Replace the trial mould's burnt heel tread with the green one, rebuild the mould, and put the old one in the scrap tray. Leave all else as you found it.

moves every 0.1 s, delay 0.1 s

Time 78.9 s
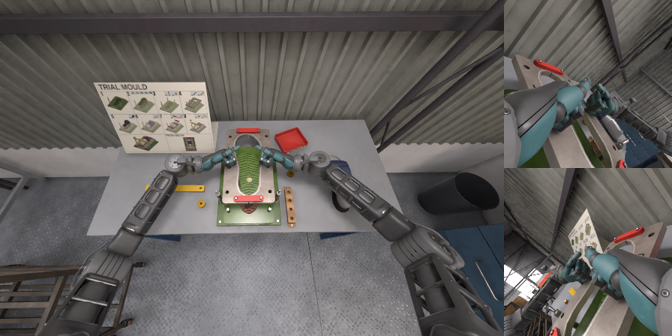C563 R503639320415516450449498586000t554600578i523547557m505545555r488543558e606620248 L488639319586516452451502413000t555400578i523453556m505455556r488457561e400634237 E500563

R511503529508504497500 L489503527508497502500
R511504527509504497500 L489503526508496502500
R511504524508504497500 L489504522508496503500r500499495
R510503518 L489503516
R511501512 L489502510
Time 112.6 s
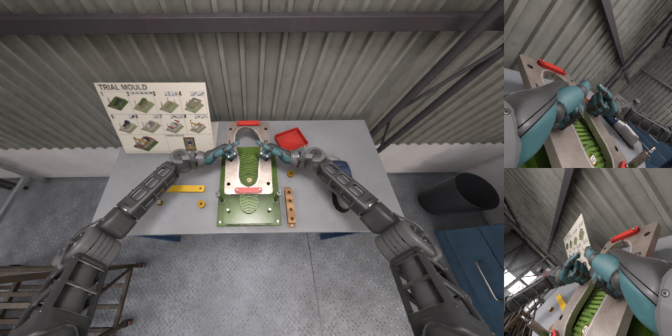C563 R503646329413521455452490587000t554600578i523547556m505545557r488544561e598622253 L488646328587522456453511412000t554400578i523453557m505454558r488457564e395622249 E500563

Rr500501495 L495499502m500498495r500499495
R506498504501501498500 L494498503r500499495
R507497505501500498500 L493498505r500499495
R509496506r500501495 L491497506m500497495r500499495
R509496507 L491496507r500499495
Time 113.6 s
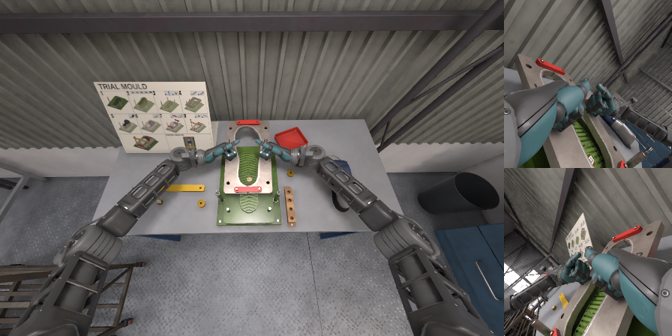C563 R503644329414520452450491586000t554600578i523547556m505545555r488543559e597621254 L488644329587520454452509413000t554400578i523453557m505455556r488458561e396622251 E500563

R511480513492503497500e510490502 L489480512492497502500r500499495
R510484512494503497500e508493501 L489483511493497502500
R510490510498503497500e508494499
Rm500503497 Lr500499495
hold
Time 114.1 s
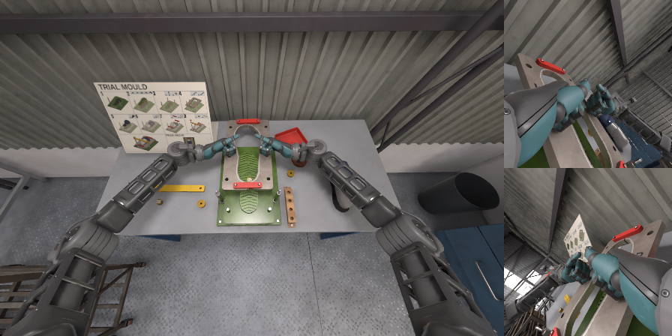C563 R503638331415514449449501586000t554600578i523547556m505545555r488543559e598619256 L488638330586514452451500413000t554400578i523453557m505455555r488458561e395619253 E500563

R511496507
L489495507
hold
hold
R511496503 L489496502502496503500
R511496497503502497500 L489496496503495503500
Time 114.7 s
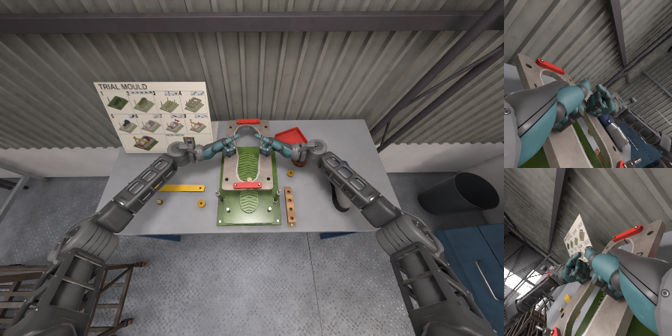C563 R503639331415514449449501586000t554600578i523547556m505545555r488543559e598619256 L488638330586514452451500413000t554400578i523453557m505455555r488458561e394619253 E500563

R511496491 L489496491
R511496489 L489496489
R512495485 L490495485e477491484
R512495480 L490495479
R511496477502504498500 L490496475
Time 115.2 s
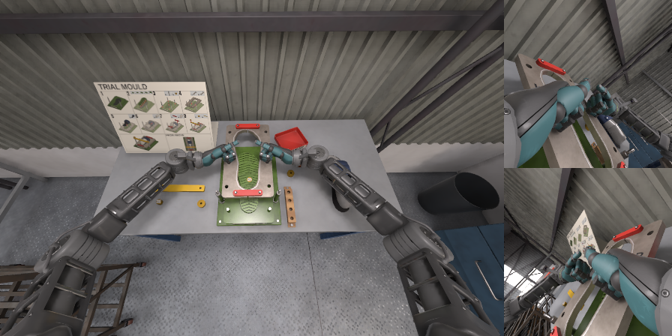C563 R503639322416515448448500585000t554600578i523547556m505545555r488543559e603620251 L488638322587515453453500412000t554400578i523453557m505455555r488458561e388619246 E500563

R511497475 L490497475
R511497478e525491481 L490497478r500499495
R511498484 L490498483
R511500493 L490500492
R511503501 L489503500
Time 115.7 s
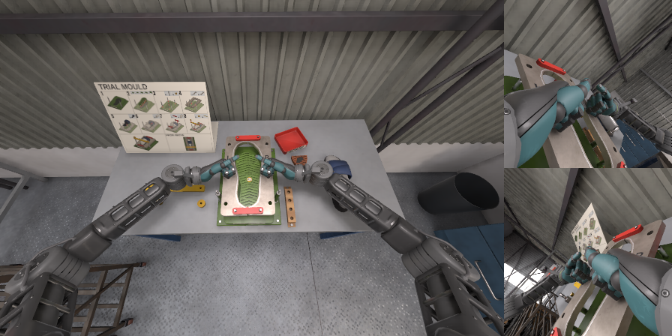C563 R503639307415514449448500586000t554600578i523547556m505545555r488543559e612620241 L488639306587515454453500412000t554400578i523453557m505455555r488458560e381619236 E500563

R511502506 L489502505
hold
hold
hold
hold
R510497507502503496500 L489498508
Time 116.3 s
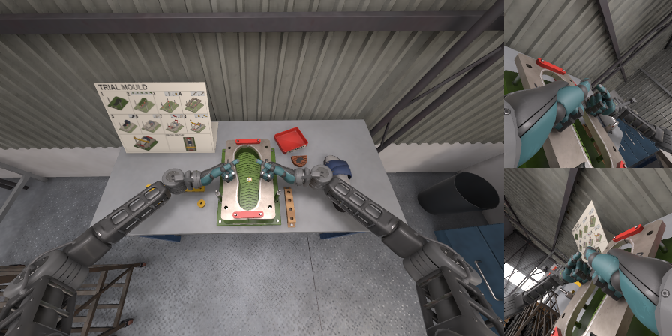C563 R503641305415514449448499585000t554600578i523547556m505545555r488543559e612621240 L488641304587514453453501412000t554400578i523453557m505455555r488458560e381620235 E500563

R510498507 L489499509
R511499508 L489499508501496503500
R511499508 L489499507
R510500507 L489500507
R510501507 L489501507
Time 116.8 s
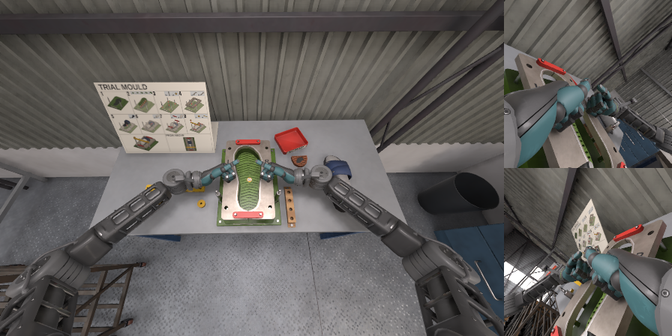C563 R503642305416515448447500585000t554600578i523547556m505545555r488543559e612621240 L488642305587514453453500412000t554400578i523453557m505455555r488458560e381620235 E500563

R511501508 L489501507
R511501508 L489502507
R511502507 L489502507
R511502507 L489502507
hold
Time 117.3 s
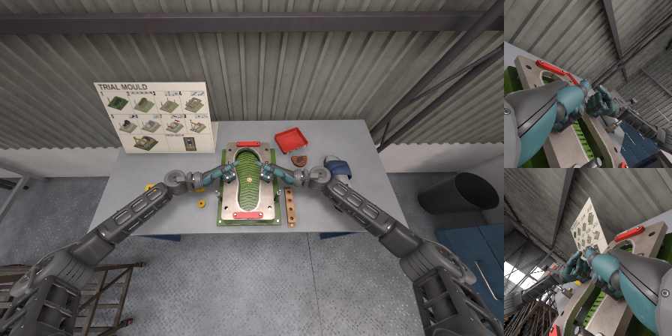C563 R503645305416514448447500585000t554600578i523547556m505545555r488543559e611622240 L488644305587514453453500412000t554400578i523453557m505455555r488458560e382621235 E500563

L489499506
hold
hold
R510502507 L489503506
R510506507 L489507506
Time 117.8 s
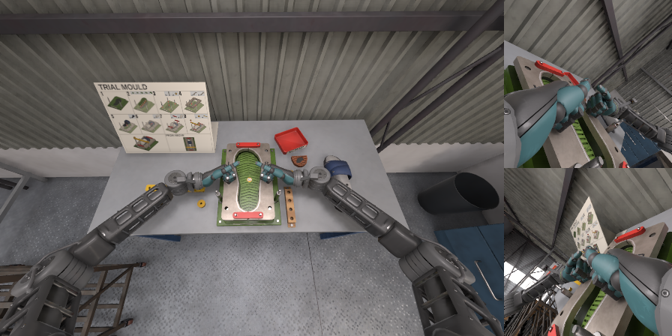C563 R503645305416514448447500585000t554600578i523547556m505545555r488543559e610623240 L488645305587514453453500412000t554400578i523453557m505455555r488458560e382621235 E500563

R510508507 L488510506r499499495e495497498
R510508507 L489508507
R510506507 L489505507
R509503506 L490503506r500499495
R508501505 L491502505
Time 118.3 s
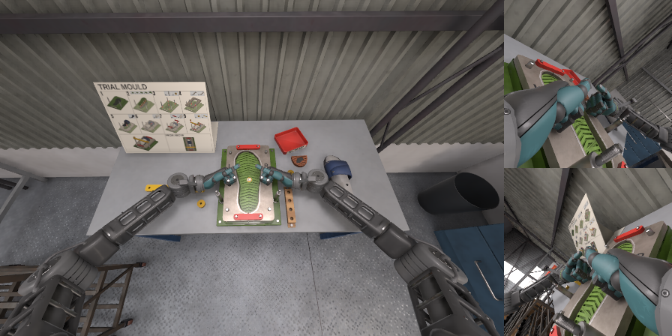C563 R503651305416515448447500585000t554600578i523547556m505545555r488543559e608625239 L488650305587514453453500412000t554400578i523453557m505455555r488458560e384623235 E500563

R507501504 L491501504
R506501504 L492501504
R506500504r499501495 L492501503r500499495
R505500503 L493501502
R504500503 L494501502
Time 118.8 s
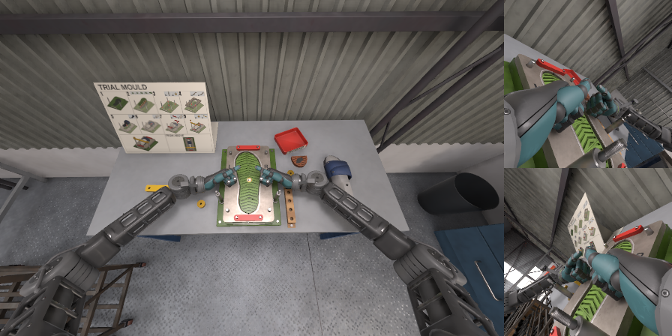C563 R503652304415516449448499586000t554600578i523547556m505544554r488542558e608626238 L489652304588515454454501411000t554400578i523453557m505455554r488458559e384624234 E500563

R503500502 L495501502r500499495
R502500502r500502495 L495501501
R502500501 L496501501
R501500501
R502499501500501499500 L496501500r500499495
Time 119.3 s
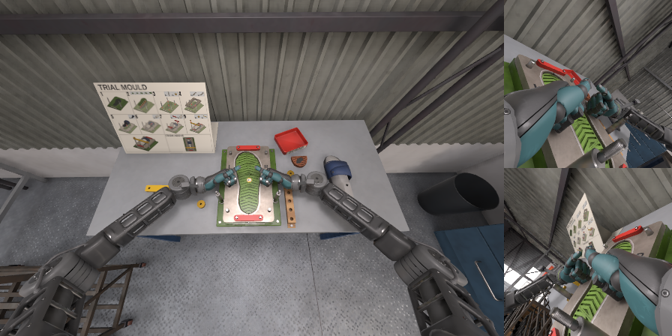C563 R503652305415517450450499586000t554600578i523547556m505544553r488542556e608626238 L489652304588516455455501411000t554400578i523453557m505456553r488458557e384624234 E500563

Rr500502496
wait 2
Rt501500500i501501498m501501499r500501499 Lt501500500i500499498m501499499r500499499
Rt505499501i500499514m501500518r501501516 Lt505502501i499501514m500500518r500498516
Rt509497502i500510532m500513541r500515536 Lt508503502i499490533m500487541r500486532
Ri499517538m500526548r500523539 Lt508504502i500479540m500474547r500479537
R499500501t506497501m499531536r499527529 L500500501t507503501m500468536r499473529
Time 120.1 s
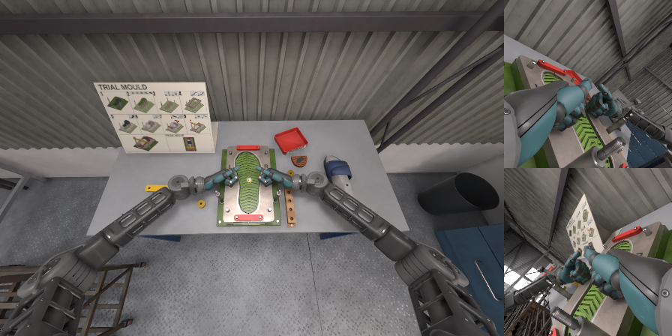C563 R503652305415517451450500587000t559599579i522545569m506542569r489542571e609625237 L488652304588517456455501411000t558401579i522455569m505458570r488458571e383623233 E500563

Ri500511512m500518514r499521514 Li500486511m500484514r499477516
Ri500508505m500507503r499507503 L501501499t502501500i500495503m500494503r498483508
Rr500499499 Lr498490504
R500497500r500495497 L500498500r499496501
R500493500r500496498 L501494499r499500500
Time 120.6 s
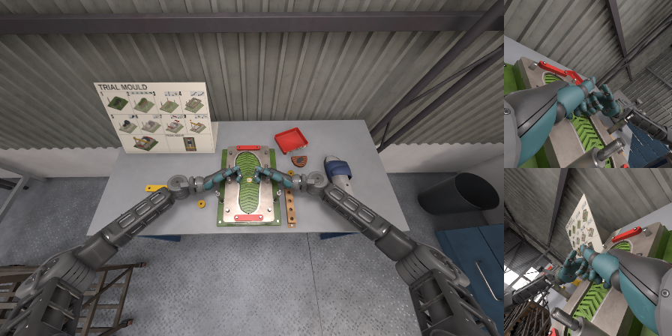C563 R503652305415517451450500587000t565596580i522566597m505570603r487568600e609625237 L488652305588517457456501410000t564404580i522433598m505431603r487426602e383623233 E500563

R500487500m500499500e506492503 L501488499i500502498m500502498r500499500
R500482500 L500482500t499500500m500503498r501503498
R500477500 L500477501t500500501i500499500m500500501r501509496
R500471500 L500471500t501500500r501510496
R506471500 L494471500t501500500e487483502
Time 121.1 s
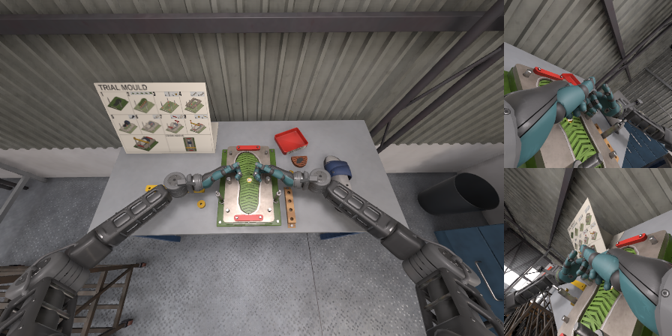C563 R503645305415518451450500587000t565596580i522567598m505569603r487565598e612622239 L488644305588517457456500410000t564404580i522434596m505432602r487428601e380620234 E500563

R516476501 L484476500m500499500
R522483501 L479483500
R521491499 L480490499
R514495499 L486495499
R506498500 L494498500
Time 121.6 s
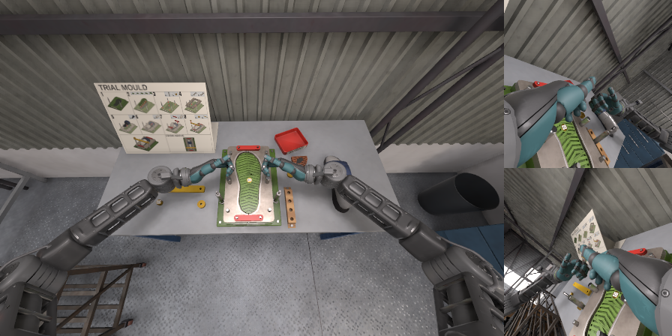C563 R511633305415518451450500587000t565596580i522567598m505569603r487565598e619615237 L480633304588517457456500410000t565404580i522432598m505430603r488435598e374613232 E500563

hold
hold
L500500500
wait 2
L499500501
hold
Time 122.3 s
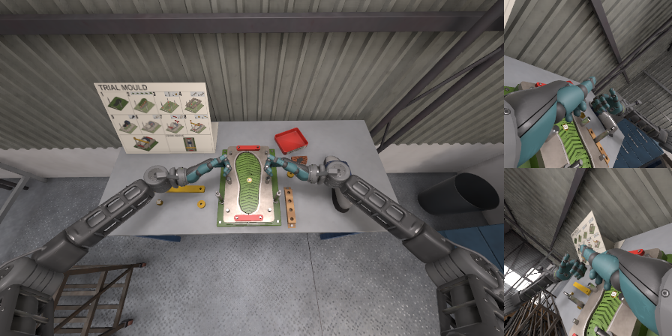C563 R513633305415518451450500587000t565596580i522567598m505569603r487565598e620615236 L479633305588517456456500410000t565404580i522432598m505430603r488435598e373612231 E500563

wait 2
Lt502502501i500500503
Lt511522515i500494516m500496506r500503498
Lt506553533i500479526m500486515r500509494
Lt478581542i501467522m501472519r501520480
Lt447583531i502470510m501472514r502521474
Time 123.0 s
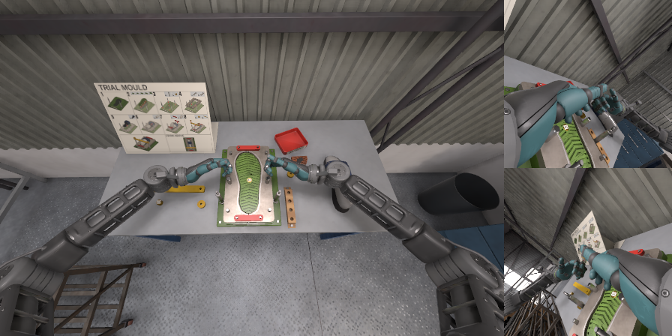C563 R513633305415518451450500587000t565596580i522567598m505569603r487565598e620615236 L479633305588517456456500410001t575436602i522418620m505422614r488441594e373612232 E500563

Lt446558514m501481506r502515476
Lt465534499m501489502
Lt486515497i500499500r501502494
Lt494507498
Lr500500499
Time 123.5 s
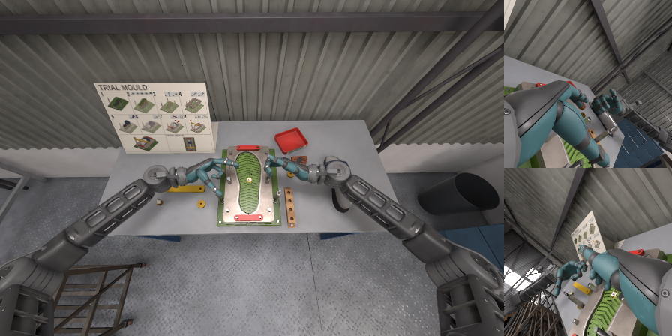C563 R513633305415518451450500587000t565596580i522567598m505569603r487565598e620615236 L479633305588517456456500410096t518511623i524394624m506395625r490460567e373612232 E500563

Rt506493505i500502508m500501502 Lm500499500
Rt512466522i500512521m500506507r500494497
Rt497434539i501527527m501520518r501486489
Rt462412540i501531518m501528518r502478477
Rt443423524i501525505m501527512r503483475
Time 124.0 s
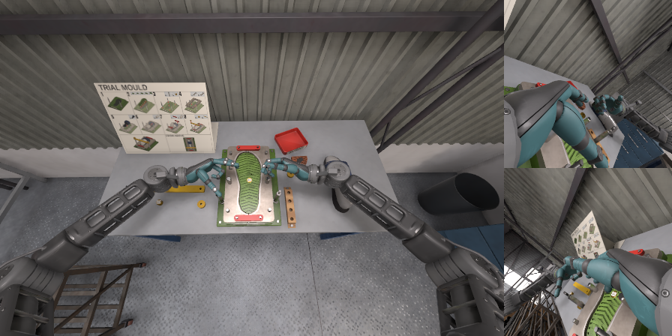C563 R513633305415518451450500587017t573553609i523588624m505582617r488555591e620615236 L479633305588517456456500410096t515512623i524394624m506394625r490460566e373612232 E500563

Rt455450506m501517504
Rt478476497m501510502r501498492
Rt490491497r500498495
hold
hold
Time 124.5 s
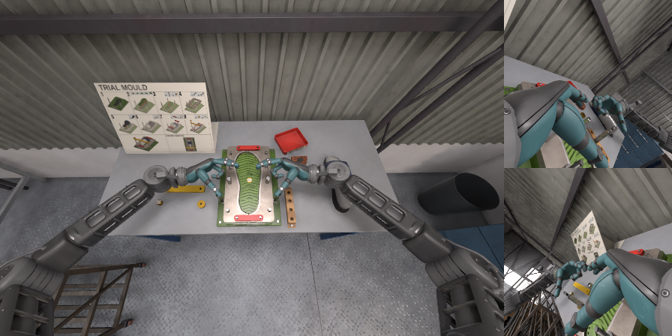C563 R513633305415518451450500587096t518488623i523605624m507607625r490541568e620615236 L479633305588517456456500410096t515512623i524394624m506394625r490460566e373612232 E500563

Rt498500500
R502499500500499499500t499511502i500493501m500494500 L498500500501500501500t500495501i500505501m500507500
R511498502503496495500t499518502i500485501m500488500e505488506 L489503501503498506500t500488501i500512501m500513500
R523497505507491490500i500486501e508481510 L479506501506495512500t500488501i500513501m500513500
R536500507511486485500t500510500i500490500m500489500e508478512 L470509502508493518500t500487500i500511500m500512500
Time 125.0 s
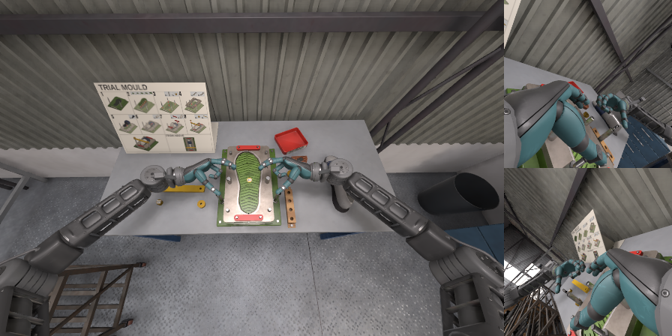C563 R516633305418524448446500584081t515500625i523594626m507598626r490540566e621613237 L475634305588524459458500409086t515504624i524403626m506403625r490460566e372610231 E500563

R545505507515482481500t500503500m500495500e506478513 L464512501508492522500t500488500i500511500m500512500
R549507507518481480500m500495500e504479513 L461513502509492524500t499487500i500511500m500512500
R549508507519480482500t500501500i500501500m500500499e503482510 L462513501508492525500t500486500i500511500m500512500
R549509506520480483500t500512499i500496500m500495499r500500499 L463513501507491525500t500499500i500499500m500501500
R549509505521480484500t500500499i501499500m500497500 L463514501506491525500t501484498i499507499m500507499r500500498
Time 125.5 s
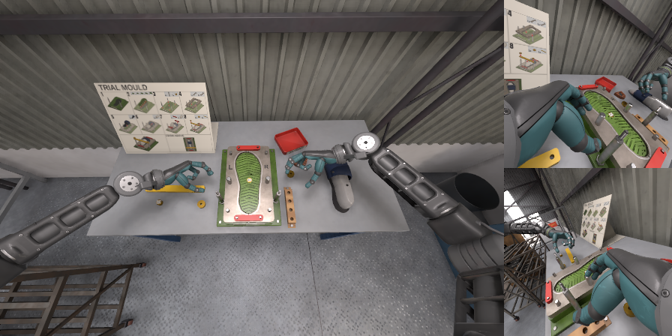C563 R542637309452564440421499562068t515506625i523588626m507591625r490540566e624602243 L455642307573564479472500404050t515486624i524420626m506420625r490460566e361591224 E500563

R549509504522480486500t501517499i500489500m500489500r500500498 L464514501505492525500t500498500i500505500m500504500r500500499
R549510504524481488500t500494500i500501500m500499501r500500501 L464514501505492525500t500497500i500505500
R549510504525481490500m500501500r500500501 L464515502504492526500t500490498i500506499m500506499
R549510503525480492500 L464516503503492526500t500501500i500501500m500500501r500500501
R549511503525480493500e514486483 L464516504502491526500m500499500
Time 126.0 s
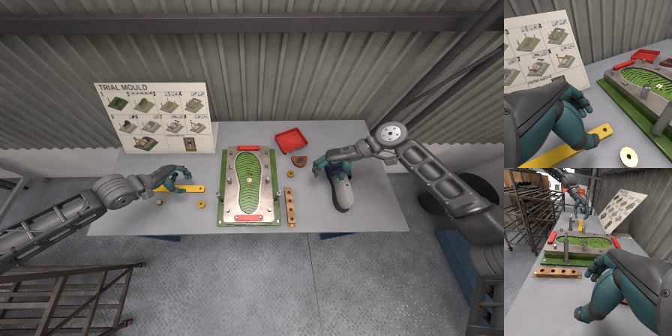C563 R571644312489593466404499529062t515509624i523586626m507586625r490540566e628595241 L434652308537593495488499401035t515476623i523426625m506427624r490460565e357582218 E500563

R547510502524481495500e514487480 L466515503502491526500
R538508501519485497500 L473512503501493521500m500499500
R526507501513490499500 L480509502500495515500
R513503502507495500500 L488505502500498509500
L496502501
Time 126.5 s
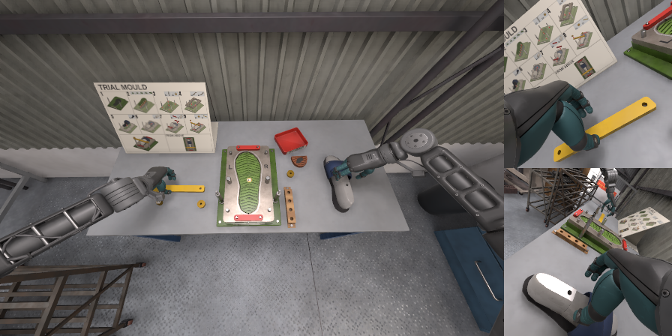C563 R591648314500600499400500503065t515507624i523587626m507587625r490540566e634590232 L418658310502600500502500400041t515481624i523425626m506424625r490460566e358584220 E500563

R500500500
hold
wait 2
R500511500500499500500
R500521500500497500500
R499528500
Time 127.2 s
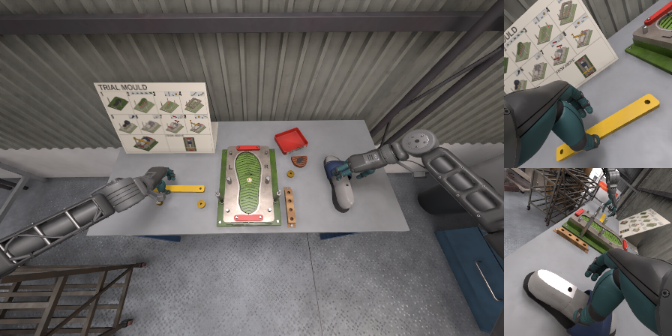C563 R592650314500600500400500501065t515507624i523587626m507587625r490540566e634591231 L417659310500600500501500400041t515481624i523425626m506424625r490460566e358584220 E500563

R499528500
R500523499
R500515500
R501508500
hold
